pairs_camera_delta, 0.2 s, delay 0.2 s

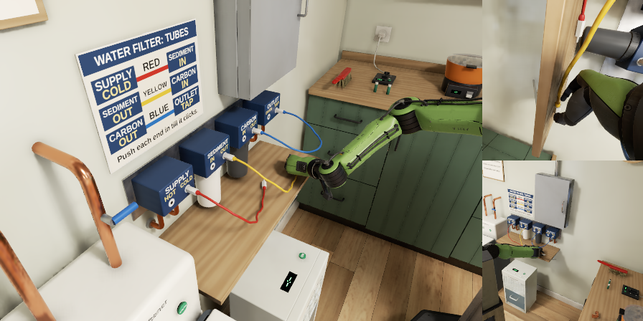R 204 14 1179, 17 -15 97, -98 -10 15, 18, tips 15 23 125, 15 69 125, 6 44 75, -10 40 67. Base. Camera 701, -1 -82 -57

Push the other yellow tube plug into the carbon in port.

position x=+1 y=+5 z=+3 rotation rx=-0.8 ry=-0.1 rz=-0.4 grip=-2 thumb thumb_x=+0 thumb_y=+3 thumb_z=+0 index index_x=+0 index_y=-2 index_z=+0 middle middle_x=+0 middle_y=+0 middle_z=+0 ring ring_x=+0 ring_y=+0 ring_z=+0
